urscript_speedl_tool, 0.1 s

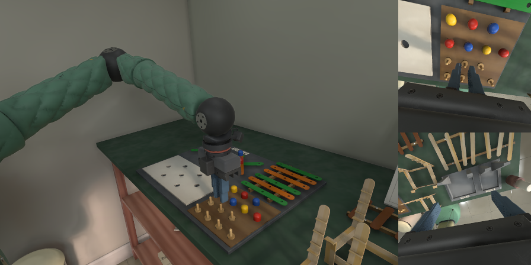R 345 167 148, 0 100 0, 55 0 -84, 110. L 24 363 532, 0 100 0, 55 0 -84, 16. Base. Camera 422, -3 34 94, 100 9 0

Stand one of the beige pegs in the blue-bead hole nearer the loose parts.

speedl(in_tool([0.000, 0.000, 0.000, 0.00, 0.00, 0.00]), a=5) # right
rq_move(0) # right
speedl(in_tool([-0.002, 0.002, 0.042, 0.00, 0.00, 0.00]), a=5) # left
rq_move(218) # left
set_base([0.000, 0.000, 0.00])
